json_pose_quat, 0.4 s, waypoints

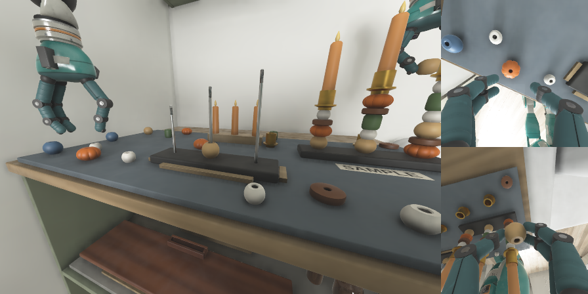R 523 -501 222, -26 6 -96, -55 -83 10, 27, tips 0 -22 145, 12 22 146, -12 21 146. L 519 265 93, 0 0 -100, 0 -100 0, 52, tips 0 35 146, 12 -34 147, -12 -34 147. Base. Head -4 16. Camera 185 -7 132, 96 -7 -27, -7 -100 0
{"right": {"position": [0.523, -0.501, 0.222], "rotation": [0.010, 0.946, -0.294, -0.136], "gripper": 0.027, "thumb": [0.000, -0.022, 0.145], "index": [0.012, 0.022, 0.146], "middle": [-0.012, 0.021, 0.146]}, "left": {"position": [0.519, 0.265, 0.093], "rotation": [0.000, -1.000, 0.000, 0.000], "gripper": 0.052, "thumb": [0.000, 0.035, 0.146], "index": [0.012, -0.034, 0.147], "middle": [-0.012, -0.034, 0.147]}, "base": [0.000, 0.000, 0.000], "head": [-0.070, 0.273]}

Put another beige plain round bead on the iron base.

{"right": {"position": [0.540, -0.416, 0.263], "rotation": [0.033, 0.977, -0.165, -0.135], "gripper": 0.012, "thumb": [0.000, -0.016, 0.143], "index": [0.012, 0.016, 0.145], "middle": [-0.012, 0.016, 0.145]}}
